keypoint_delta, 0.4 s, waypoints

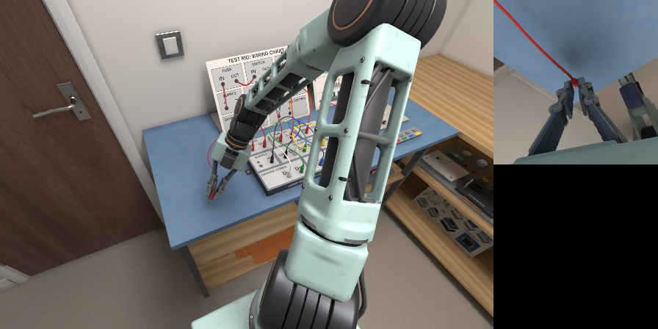R -101 605 427, -39 89 -23, 91 34 -24, 11. Base. Camera 683, 0 75 66, 100 0 0

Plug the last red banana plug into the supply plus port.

R550474505518514575512510595 B500500500
